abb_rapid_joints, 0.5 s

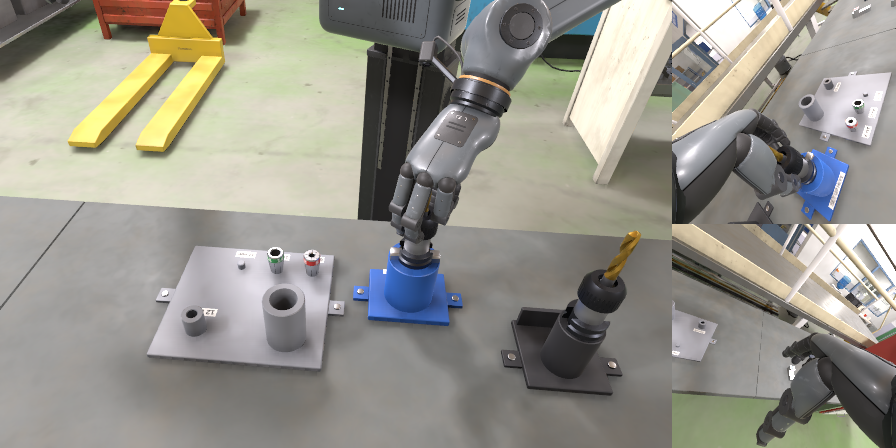R joints 61 72 -21 99 -108 96 -148, 560 -230 344, 0 0 -100, 100 0 0, 96, tips 17 -13 122, 29 106 124, 6 107 125, -18 107 121. L joints 111 95 -124 125 65 -38 57, 570 287 154, 0 0 -100, -99 12 0, 43, tips 17 -17 124, 26 -76 125, 6 -76 125, -13 -40 67. Torso joints 671. Base. Camera 1011 411 519, -66 -37 -65, -50 87 2
T_ROB_R: MoveAbsJ [61.5,72.0,-21.0,99.3,-108.1,95.7,-147.7], vmax, fine, tool0;
T_ROB_R: g_MoveTo 96.0;
T_ROB_R: Set_thumb [16.9,-12.7,121.9];
T_ROB_R: Set_index [29.1,105.9,123.5];
T_ROB_R: Set_middle [5.6,107.0,124.6];
T_ROB_R: Set_ring [-18.0,106.8,121.1];
T_ROB_L: MoveAbsJ [111.4,95.0,-124.0,125.3,64.9,-38.3,57.4], vmax, fine, tool0;
T_ROB_L: g_MoveTo 42.9;
T_ROB_L: Set_thumb [16.8,-16.8,123.7];
T_ROB_L: Set_index [26.2,-76.3,125.0];
T_ROB_L: Set_middle [5.6,-76.2,124.8];
T_ROB_L: Set_ring [-13.1,-40.1,66.7];
Set_torso [671.2];
Set_base [0.0,0.0,0.0];

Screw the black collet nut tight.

T_ROB_R: MoveAbsJ [61.3,72.0,-21.0,99.3,-108.1,95.5,-147.7], vmax, fine, tool0;
T_ROB_L: MoveAbsJ [111.0,78.1,-119.4,122.6,66.8,-76.5,121.3], vmax, fine, tool0;
T_ROB_L: g_MoveTo 42.6;
T_ROB_L: Set_thumb [16.6,-16.6,123.7];
T_ROB_L: Set_index [25.9,-77.0,125.0];
T_ROB_L: Set_middle [5.6,-76.4,124.7];
T_ROB_L: Set_ring [-13.1,-39.9,66.7];
Set_torso [672.2];
